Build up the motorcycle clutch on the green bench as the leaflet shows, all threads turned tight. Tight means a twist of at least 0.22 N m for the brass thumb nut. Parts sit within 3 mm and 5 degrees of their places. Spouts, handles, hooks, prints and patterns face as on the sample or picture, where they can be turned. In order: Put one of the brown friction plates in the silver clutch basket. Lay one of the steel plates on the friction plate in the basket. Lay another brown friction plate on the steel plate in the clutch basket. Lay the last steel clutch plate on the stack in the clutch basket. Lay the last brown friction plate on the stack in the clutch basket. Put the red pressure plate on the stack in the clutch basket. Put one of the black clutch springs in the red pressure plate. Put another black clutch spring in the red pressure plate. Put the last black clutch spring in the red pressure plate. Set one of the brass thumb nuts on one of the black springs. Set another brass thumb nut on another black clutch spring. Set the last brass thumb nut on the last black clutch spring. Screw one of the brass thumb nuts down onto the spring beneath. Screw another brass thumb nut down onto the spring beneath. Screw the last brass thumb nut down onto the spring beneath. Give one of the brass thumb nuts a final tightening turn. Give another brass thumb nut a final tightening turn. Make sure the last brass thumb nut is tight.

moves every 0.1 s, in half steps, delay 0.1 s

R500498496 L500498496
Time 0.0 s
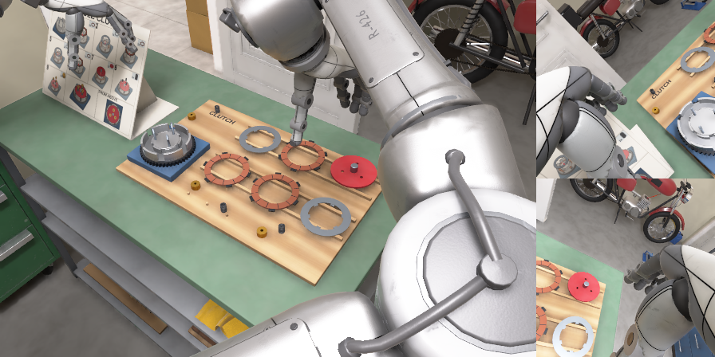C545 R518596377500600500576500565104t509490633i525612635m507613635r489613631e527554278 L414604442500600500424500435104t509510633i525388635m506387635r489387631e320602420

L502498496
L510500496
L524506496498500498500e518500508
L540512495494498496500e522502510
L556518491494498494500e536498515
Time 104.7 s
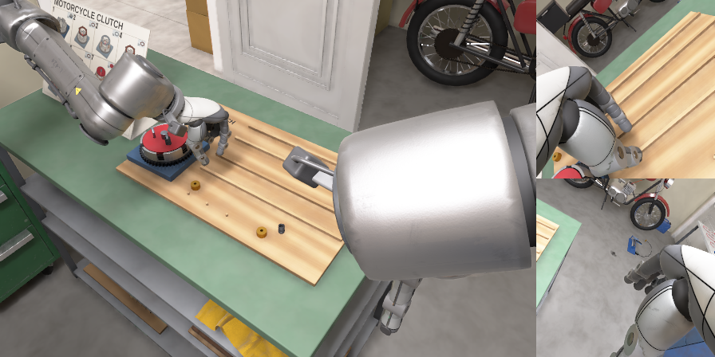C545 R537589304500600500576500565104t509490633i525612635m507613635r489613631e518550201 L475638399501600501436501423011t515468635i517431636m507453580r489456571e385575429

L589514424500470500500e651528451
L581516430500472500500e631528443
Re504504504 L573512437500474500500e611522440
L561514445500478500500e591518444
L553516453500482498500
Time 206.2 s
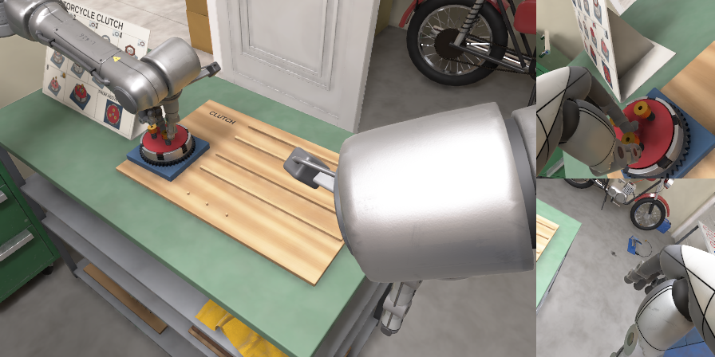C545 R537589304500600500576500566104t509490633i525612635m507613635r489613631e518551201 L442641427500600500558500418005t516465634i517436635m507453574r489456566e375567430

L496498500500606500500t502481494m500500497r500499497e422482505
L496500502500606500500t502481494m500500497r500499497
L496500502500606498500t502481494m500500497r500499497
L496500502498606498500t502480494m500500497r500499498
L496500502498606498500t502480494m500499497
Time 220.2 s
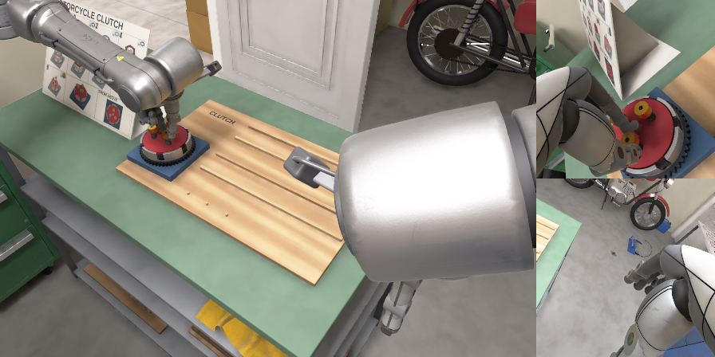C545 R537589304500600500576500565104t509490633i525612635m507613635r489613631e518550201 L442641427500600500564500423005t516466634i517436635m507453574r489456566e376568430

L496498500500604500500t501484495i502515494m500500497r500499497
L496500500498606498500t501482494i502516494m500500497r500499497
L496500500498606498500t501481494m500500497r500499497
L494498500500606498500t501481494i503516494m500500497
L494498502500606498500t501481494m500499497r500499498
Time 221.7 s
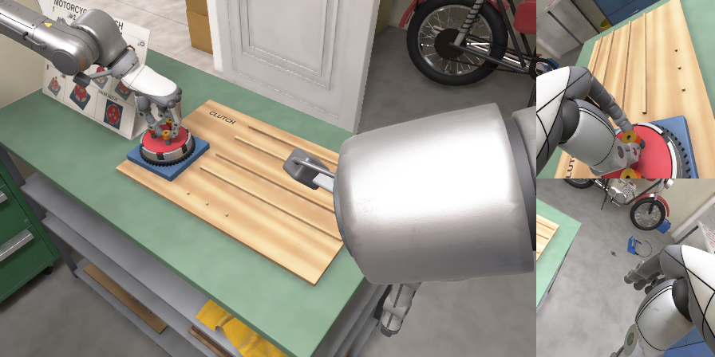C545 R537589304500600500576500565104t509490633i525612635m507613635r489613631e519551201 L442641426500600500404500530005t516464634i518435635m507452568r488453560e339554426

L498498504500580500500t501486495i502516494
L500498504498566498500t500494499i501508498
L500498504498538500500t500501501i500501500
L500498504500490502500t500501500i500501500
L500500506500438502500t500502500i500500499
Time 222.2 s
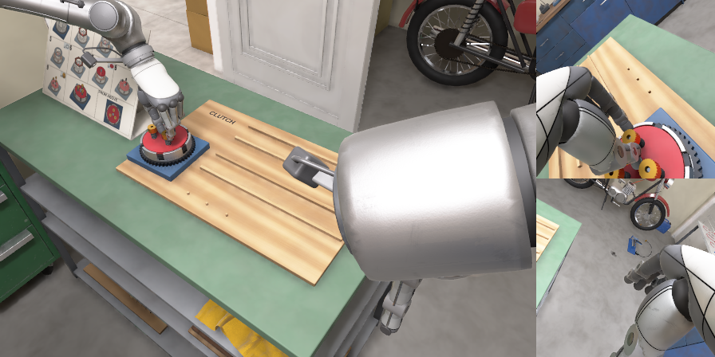C545 R537589304500600500576500566104t509490633i525612635m507613635r489613631e519550201 L442641427500600500424500564007t516465634i518433636m507452568r488453560e344561429

L498500504500416500500e462460483
L496498500500424498500t500502500i500500499
L498496498500434498500t500503500i500499500
L498498498500434498500e480502494
L498500496500432498500t500501500
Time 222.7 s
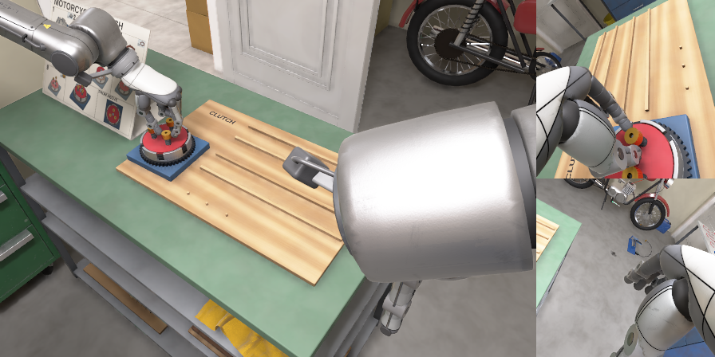C545 R537589304500600500576500565104t509490633i525612635m507613635r489613631e519551201 L441641427499600500400499502011t516468634i518431635m507452568r488453560e336555425

L500498496500428498500t500501500i499499500m500501505r500502505
L500498498500422498500i499499500m500501506r501503507
L500498498502410498500i499499500m500500506r501503507
L500498500502398500500t500501500i499499500m500500504r500501506
L500498500500392500500r500500504e578522523
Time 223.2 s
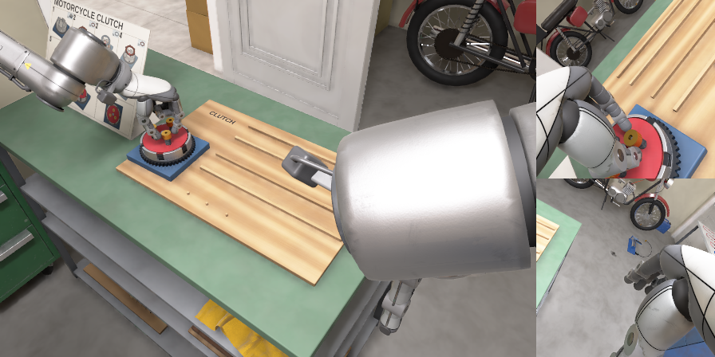C545 R536589304500600500576500565104t509490633i525612635m507613635r489613631e518551201 L441641427500600499428499431012t515469634i517429635m507452574r489457568e339564428

L500500498500392500500m500500502r500500503
L500498496502394502500m500500502e614514516
L500498496502394504500m500500502
L498500498500392504500m499500502
L496500500500392504500t500500501m499500502e600504498
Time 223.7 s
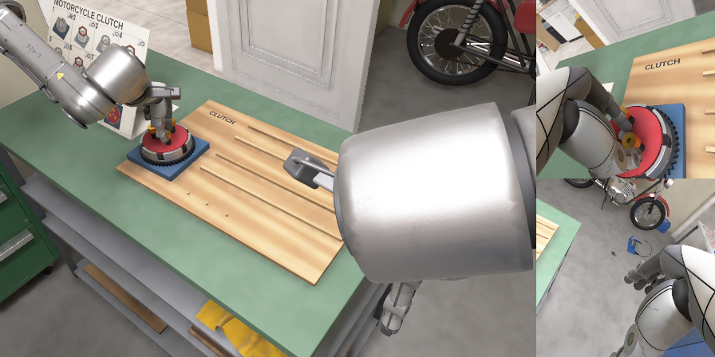C545 R537589304500600500576500565104t509490633i525612635m507613635r489613631e519550201 L442641427502600499519499402012t515470634i517430635m507453577r489457571e364568431

L498500498500392504500i499498501m500500502e602470488
L500498494500406504500t500499500i500501500m500500502e588460484
L502496494498442504500t500501500i500505500e540520497
L498496498498476502500t500501500i501506500e506576506
L492500502498492502500i501505500m500500501e494560506
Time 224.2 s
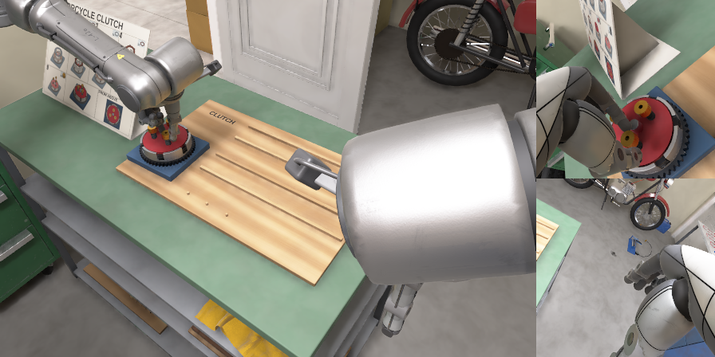C545 R537589304500600500576500565104t509490633i525612635m507613635r489613631e518551201 L442641426501600500576499435012t515470634i517432636m507453580r489457571e378571430

Lt500498499i500502499e498524502
Lt501491498i501507498m500500499r500500499
Lt500499500i499500500m500500499r500500499
Li500499500m499500500r500500501
L498500500500502500500t500495499i501506498m500500499r500500499
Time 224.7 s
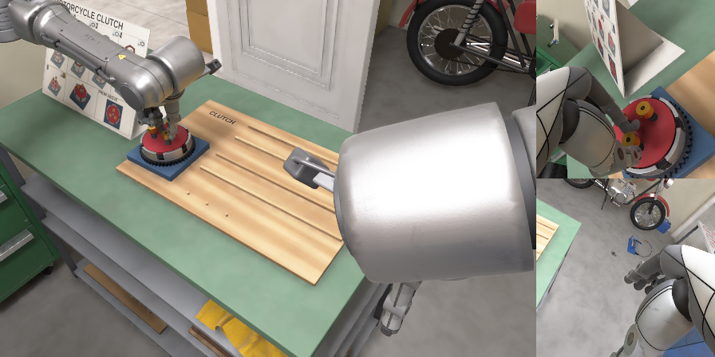C545 R537589304500600500576500565104t509490633i525612635m507613635r489613631e518551201 L442641427500600499577499436009t515468634i517434635m507453579r489457570e378574430

L500500500500532500500t501486496i502514495m500500496r500500497e492468500
L498498500500572500500t501483495i502517494m500500496e472444499
L498498500500598498500t501485495i502515494m500500497r500500497
L496498498500606498500t501484495m500500497r500500497e420484504
L496498498500606498500t501484495i502514495m500500497r500500497
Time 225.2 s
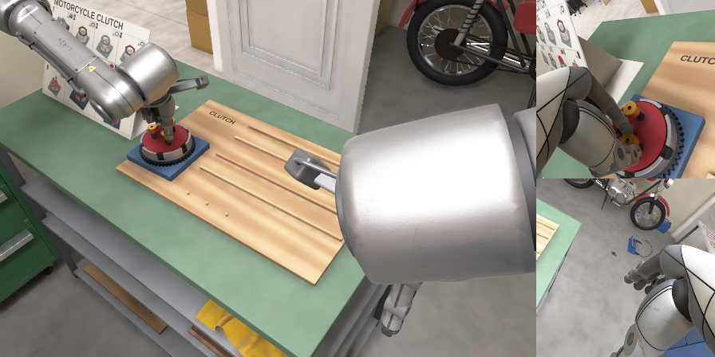C545 R537589304500600500576500565104t509490633i525612635m507613635r489613631e518551201 L442642427500600499522499402006t516466634i517437634m507452575r489456567e367566431

L496498500500606498500t501484495m500500497r500499497
L496498500500606498500t501485495m500500497r500499497
L494498502500606498500t501485495m500500497r500499497
L494498502500606498500t501485495m500500497r500499497
L494498504498606498500t501485496m500500497
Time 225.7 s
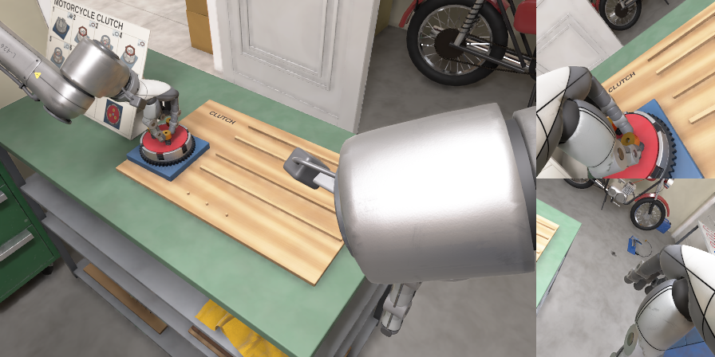C545 R537589304500600500576500565104t509490633i525612635m507613635r489613631e518550201 L442642426499600500431499428006t516466633i517437635m507452571r489455562e341564428

L494498504498598498500t501485496m500499497r500499499e450470481
L494498504498588498500t501485496r500499499
L496498504498582498500t501486496
L496498506498572498500t501487496
L496498508500562498500t500487496i503516494
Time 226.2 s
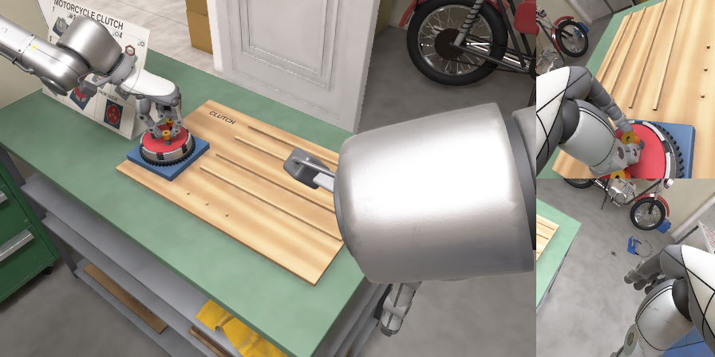C545 R537589304500600500576500565104t509490633i525612635m507613635r489613631e519551201 L442642426499600500400499501006t516465634i517435635m507451568r489454560e336555425

L498498508500558498500t500487496e530492507
L498498508500564500500t500487496e528528515
L498500506500576500500t500487496e530550519
L498498504498578500500t500491497i501512496
L500496504496556500500t500498499i500504499
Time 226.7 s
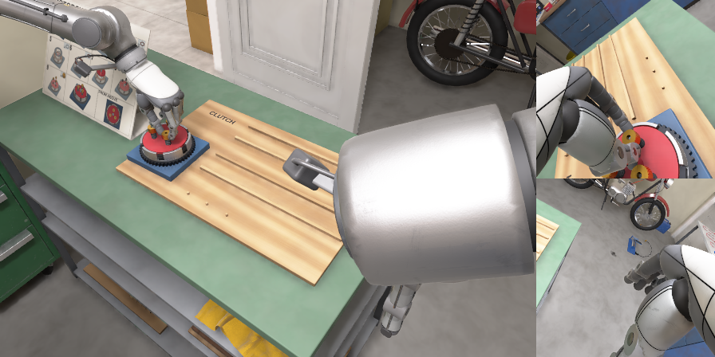C545 R537589304500600500576500565104t509490633i525612635m507613635r489613631e519551201 L442642426500600501420500560005t516464633i518434635m507451568r489454560e343560428

L500498504498520500500t500501500i500501500
L500498504500468502500t500502500i501500500
L498498506502426502500i500500499e464464485
L498498504500418500500t500502500i500500499
L498498500500428498500t500502500i500500499
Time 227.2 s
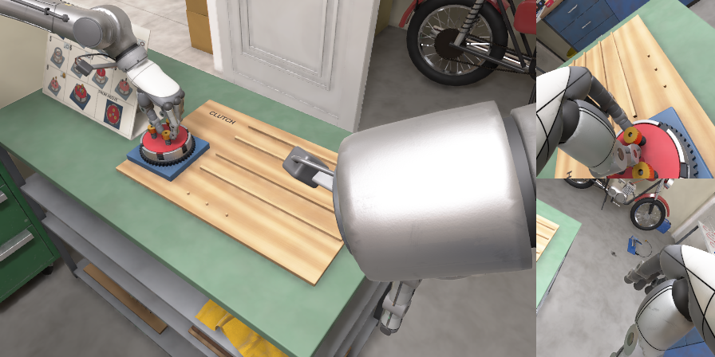C545 R536589304500600500576500565104t509490633i525612635m507613635r489613631e518550201 L442642427499600500406499533009t516466633i518432635m507451568r489454560e339556426

L498498498500434498500e478490492
L498498496500434498500
L498498494500430498500
L498500496500426498500i499499500m500501504r500501503
L500498498500416498500t500501501m500501505r500502504
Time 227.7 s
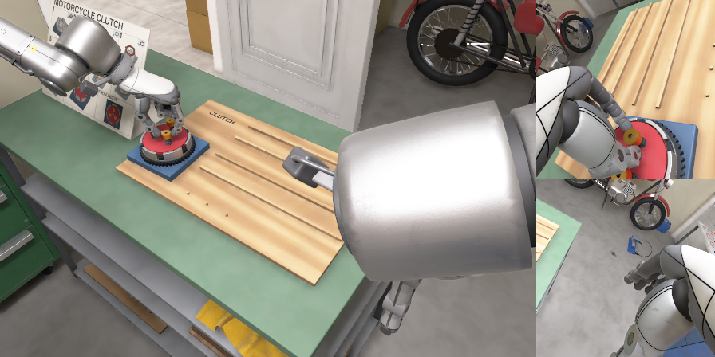C545 R536589304500600500576500565104t509490633i525612635m507613635r489613631e518550201 L441642427499600499404499471010t516468633i518431635m507451568r489454560e334560426

L502498500500404498500i499499501m500501505r500502505e536528517
L500498500502396500500t500501501i500499501m500501505r500501506
L500498498502394500500t500501500i500499500m500500506r500501506
L500500498502392502500m500500505e606518520
L498500498500392502500i499500500
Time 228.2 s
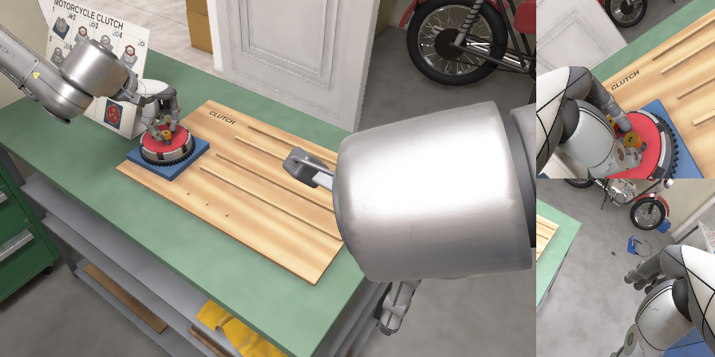C545 R537589304500600500576500565104t509490633i525612635m507613635r489613631e519550201 L442642427501600499468499405013t515470634i517429635m507453577r489457569e350566430

L500498498500392504500m500500502r500500501e614510508
L498498498500392504500
L496500498500394504500i499496500e600494494
L496500498500394506500t500501500i499500500m500500501r500500501e600458484
L502496494500418504500t500497500i500504500e574482487
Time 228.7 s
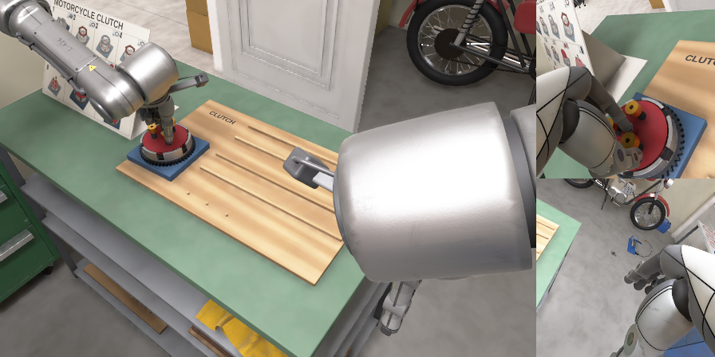C545 R537589304500600500576500565104t509490633i525612635m507613635r489613631e518551201 L441642427501600500562499422013t515470634i516429635m507453580r489457570e376564430

L502496494500458504500t500501500r500500501e524556502
L494500500498484502500t500501500i501505500e496580508
Lt500499500i501503499
Lt501492499i501507498m500500499r500500499
Lt501485497i501512496m500500496r500500497
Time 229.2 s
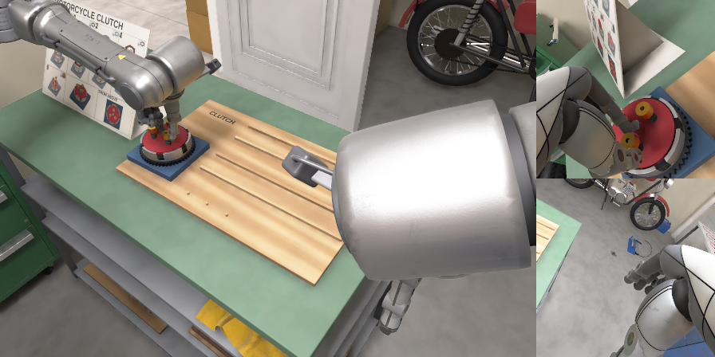C545 R536589304500600500576500565104t509490633i525612635m507613635r489613631e518550201 L441641427501600500577499436008t516468634i517435635m507453580r489457571e378574430

Lt501483495i502515495
Lt501486496m500500496r500500497
L498498500500510500500t501485495i503516494m500500497r500500497e498490500
L498498500500548500500t501485496m500500497r500500497e484458500
L498498500500586500500t501485496m500500497r500500497e460448501
